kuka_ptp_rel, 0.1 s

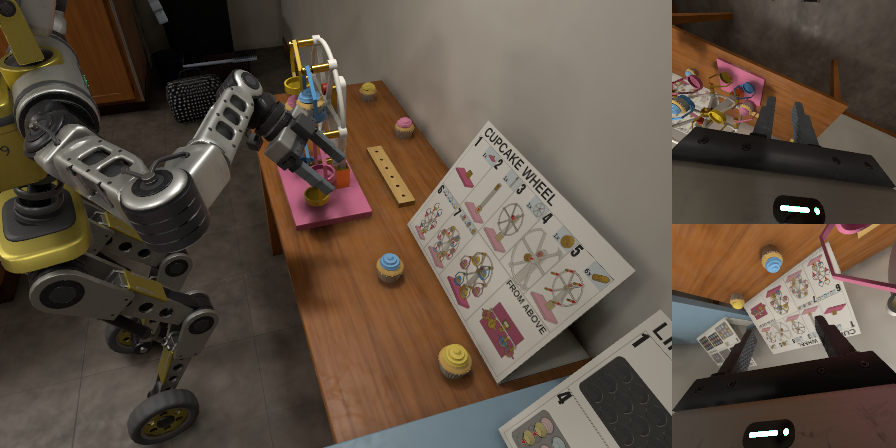R joints 118 73 -111 129 -129 94 97, 444 -382 258, 56 -50 -66, 69 73 3, 82. L joints 140 67 -98 122 -53 90 -128, 318 202 372, 18 -29 -94, 18 95 -26, 24. Torso joints 340. Base. Camera 117 -960 768, 36 62 -70, 86 -50 0

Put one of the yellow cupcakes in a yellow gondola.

R: PTP_REL {A1 -1.97, A2 -0.22, A3 -0.81, A4 -3.75, A5 -1.46, A6 -1.34, A7 -0.35}
